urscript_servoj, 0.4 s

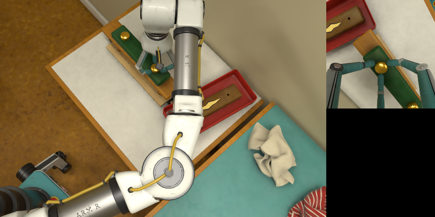R joints 98 32 -85 70 -90 97 113, 654 -135 136, 0 0 -100, -26 96 0, 32, tips 0 -22 199, 20 12 200, -19 11 200. Torso joints 281. Camera 314 -411 1018, 27 18 -94, 64 -76 3
servoj([1.7114, 0.5527, -1.4796, 1.2171, -1.5794, 1.6864, 1.9690])
rq_move(209)
set_thumb([0.000, -0.022, 0.199])
set_index([0.020, 0.012, 0.200])
set_middle([-0.019, 0.011, 0.200])
set_torso([0.281])

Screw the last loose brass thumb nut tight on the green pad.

servoj([1.7091, 0.5528, -1.4767, 1.2150, -1.5791, 1.6877, 1.6356])
rq_move(240)
set_thumb([0.000, -0.012, 0.196])
set_index([0.006, 0.004, 0.196])
set_middle([-0.005, 0.003, 0.196])
